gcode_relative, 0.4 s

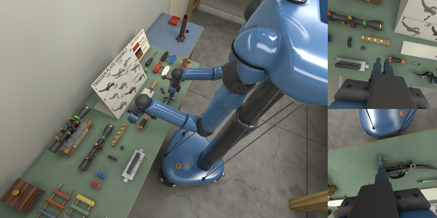R 344 -107 38, 0 0 -100, 0 100 0, 0. L 453 271 193, 26 0 -96, 0 -100 0, 12. Base. Camera 185 736 1150, 12 -54 -84, -91 -39 12

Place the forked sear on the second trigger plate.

T1 G91 G1 X30.4 Y4.8 Z20.3 A0.0 B0.0 C1.5 S37.0
